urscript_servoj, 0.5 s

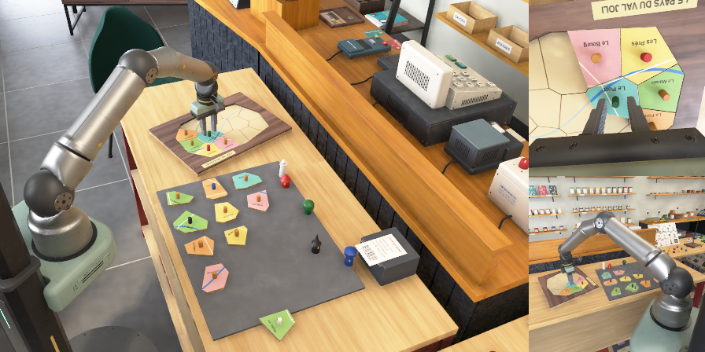R joints 7 54 10 71 -8 55 -64, 688 -8 50, 1 2 -100, -93 37 0, 30. Torso joints 505. Base. Camera -535 -923 1134, 66 37 -65, 50 -87 1
servoj([0.1142, 0.9484, 0.1702, 1.2372, -0.1483, 0.9617, -1.1243])
rq_move(185)
set_torso([0.505])
set_base([0.000, 0.000, 0.0000])

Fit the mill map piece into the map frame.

servoj([0.2526, 0.7233, 0.1865, 1.5913, -0.1454, 0.8433, -1.3300])
